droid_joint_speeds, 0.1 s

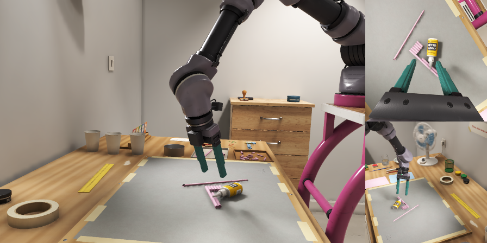R joints -30 61 5 86 -31 65 -26, 700 188 78, -24 -30 -92, -78 62 0, 53. Camera 684 1046 328, 12 -98 -14, -99 -12 2

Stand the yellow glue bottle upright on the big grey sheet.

[-0.14, 0.23, -0.11, -0.41, -0.25, 0.99, -0.36, 0.34]
